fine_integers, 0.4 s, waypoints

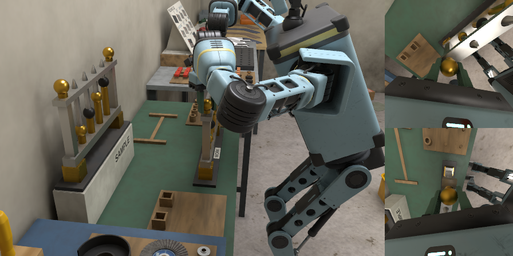R 377 -103 269, 0 0 -100, -94 -35 0, 37. L 375 237 267, 0 -1 -100, -78 -63 1, 36. Base. Camera 264 1311 718, 13 -89 -44, -99 -15 0
37697,-10343,26861,25818,-17858,65,3654,37513,23659,26684,28297,-13457,21,3639,0,0,0

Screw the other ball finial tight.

37683,-10249,26860,25697,-18028,69,5054,37536,23663,26688,28173,-13705,-18,5039,-6,5,0
